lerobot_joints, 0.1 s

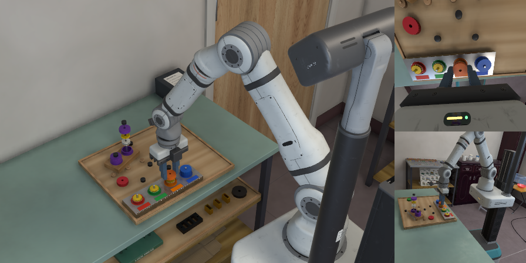R joints -19 33 114 0 32 14, 517 154 70, 0 0 -100, 8 -100 0, 33. Torso joints 500. Base. Camera -476 750 1161, 64 -45 -63, -57 -82 0
{"j1.pos": -18.6, "j2.pos": 33.1, "j3.pos": 114.2, "j4.pos": 0.1, "j5.pos": 32.5, "j6.pos": 13.9, "grip.pos": 30, "t1.pos": 500.4, "forward.pos": 0.0, "left.pos": 0.0, "turn_left.pos": 0.0}

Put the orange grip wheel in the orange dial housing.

{"j1.pos": -18.5, "j2.pos": 34.1, "j3.pos": 114.4, "j4.pos": 0.1, "j5.pos": 31.3, "j6.pos": 13.9, "grip.pos": 26, "t1.pos": 500.4, "forward.pos": 0.0, "left.pos": 0.0, "turn_left.pos": 0.0}
